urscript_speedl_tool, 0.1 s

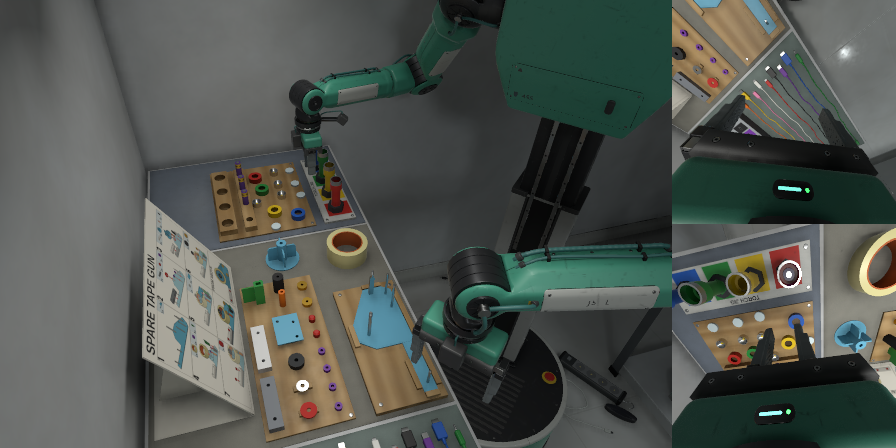R -66 777 1132, 1 100 0, 27 0 -96, 30. L 185 676 423, 0 100 0, 82 0 -57, 110. Base. Camera 929, 1 66 75, 100 -1 0

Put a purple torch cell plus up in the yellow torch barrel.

speedl(in_tool([-0.213, -0.064, 0.064, 0.01, -0.03, 0.04]), a=5) # right
rq_move(186) # right
speedl(in_tool([0.000, 0.000, 0.000, 0.00, 0.00, 0.00]), a=5) # left
rq_move(0) # left
set_base([0.000, 0.000, 0.00])
